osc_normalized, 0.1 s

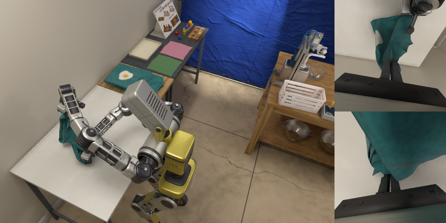R 465 147 34, 18 3 -98, 17 -99 0, 5. L 589 75 317, 20 -1 -98, 7 100 0, 5. Base. Camera -274 738 1385, 25 -64 -73, -91 -41 4

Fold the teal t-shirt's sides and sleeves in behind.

[-0.049, -0.026, 0.005, -0.013, 0.016, -0.021, 1.00, 0.000, 0.000, 0.000, 0.000, 0.000, 0.000, 1.00, 0.000, 0.000, 0.000]
